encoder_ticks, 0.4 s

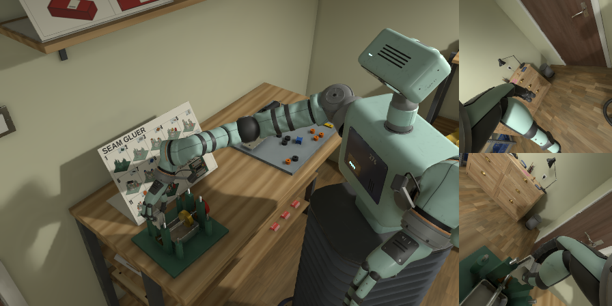R joints 62 32 -36 65 79 -76 19, 646 -136 168, 0 1 -100, 84 55 1, 20, tips 13 22 104, 18 54 105, 3 55 105. L joints 116 119 -70 127 137 -116 92, 318 392 476, 0 0 -100, -94 -34 0, 81, tips 13 10 103, 18 -89 104, 3 -90 105. Torso joints 307. Base. Camera 608 659 992, -18 -77 -61, -97 23 0
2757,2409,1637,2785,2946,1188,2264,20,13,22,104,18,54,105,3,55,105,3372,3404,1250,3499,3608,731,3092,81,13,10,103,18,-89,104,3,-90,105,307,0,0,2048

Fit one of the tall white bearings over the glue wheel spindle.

2749,2403,1634,2777,2936,1204,2252,5,14,38,99,17,42,101,3,51,103,3371,3404,1250,3499,3608,731,3092,81,13,10,103,18,-89,104,3,-90,105,307,0,0,2048
